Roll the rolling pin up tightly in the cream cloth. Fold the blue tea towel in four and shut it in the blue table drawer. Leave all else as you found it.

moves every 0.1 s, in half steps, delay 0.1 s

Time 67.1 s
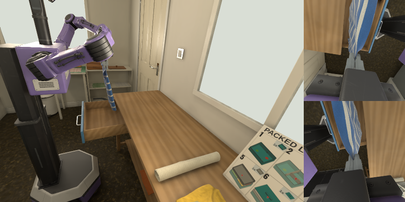C524 R419554482500600500591500541004e440513402 L401554523500600500408500460005e331485567

B442500501
B449500501
R504502502 B460500500
B472500500
B485500500
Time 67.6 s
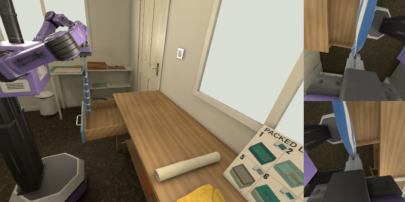C524 R392553470500600500591500541004e414513390 L374553510500600500409500460005e305485555

hold
hold
hold
hold
hold
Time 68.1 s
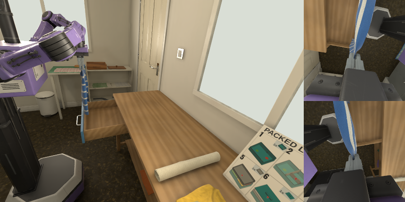C524 R390554469500600500591500541004e410513389 L372554510500600500409500460005e301485553

hold
hold
hold
hold
hold
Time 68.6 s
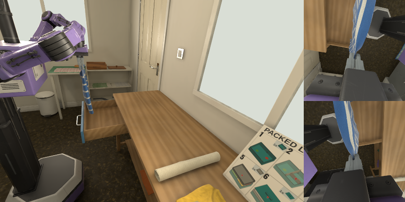C524 R390554469500600500591500541004e410513389 L371554509500600500409500460005e301485553

R500544500 L500544500e522524524
R501590502 L501590502e537538534
R505626503 L505626503e550546534
R512636508500502500500 L513634507e554540523
R522630511 L524630511e560532508
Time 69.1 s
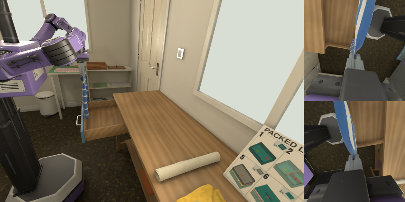C524 R390565469500600500591500541004e413520389 L372565510500600500409500459005e306489557

R532622515 L535622515e568530502
R549612523 L552612523500502497500
R568606530 L567606529
R580600536 L580600536
R587596538e502570522 L587596538e554534498
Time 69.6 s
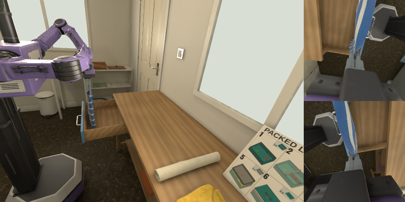C524 R397589473500600500592500540004e416536391 L380589513499600500408499460005e320496558

R590592538e498570527 L591594540e576566496
R590590538e497568531 L591590540e573574495
R592586539e493558533 L594586540
R594582540e491552540 L595582542
R598572542e490544552 L595572542
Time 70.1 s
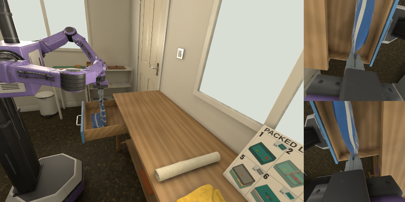C524 R415608480499600499592501540004e416549397 L397608521499600500408499460005e336510556

R598562542e487540554 L596562543
R599552544 L599554544
R601546543 L602546544
R602542544 L602542544
R602538544 L601538543
